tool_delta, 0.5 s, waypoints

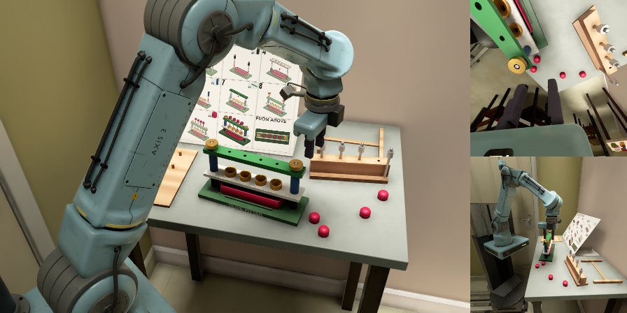R 158 556 751, 2 100 -2, 58 0 82, 36. Base. Camera 736, -2 62 79, 100 3 0

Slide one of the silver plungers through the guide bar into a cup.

R463551511496496435496 B500500500
